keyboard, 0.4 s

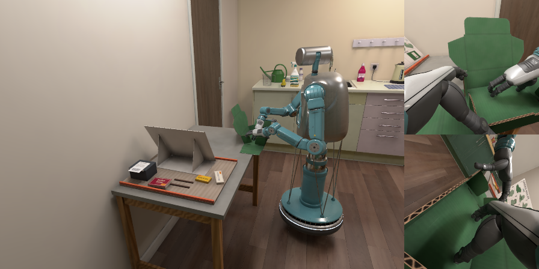R 384 756 1813, -29 95 12, -43 -2 -90, 91, tips 13 -6 124, 20 100 125, 4 99 125. L 370 703 1677, 12 74 66, 96 10 -28, 96, tips 19 30 112, 22 -123 112, 4 -124 113. Base. Camera 771, -2 37 93, 100 6 0

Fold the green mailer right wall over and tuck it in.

R> x3 L> d1 s1 thumb -3 -1 0 index 0 2 2 middle 0 1 2
